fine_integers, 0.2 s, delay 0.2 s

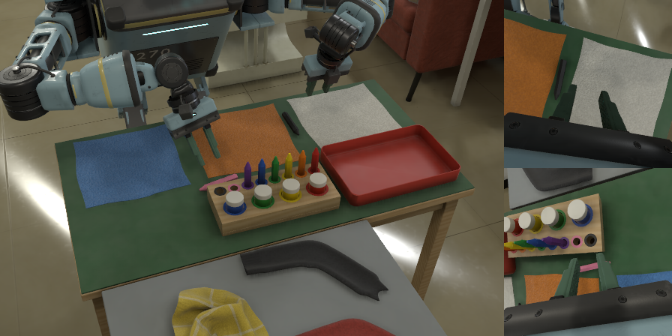R 550 -33 872, 43 23 -87, 11 -97 -20, 28. L 387 316 870, -34 0 -94, 0 100 -1, 37. Base. Camera 1518 -304 1731, -70 27 -67, 35 94 1
55024,-3269,87220,-28419,-916,-6652,2813,38701,31640,87043,-78,-27910,73,3674,0,0,0

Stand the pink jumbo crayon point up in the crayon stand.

54804,-3297,86720,-28655,2868,-5012,2813,38695,31645,87002,-80,-27903,73,3674,-9,-13,1
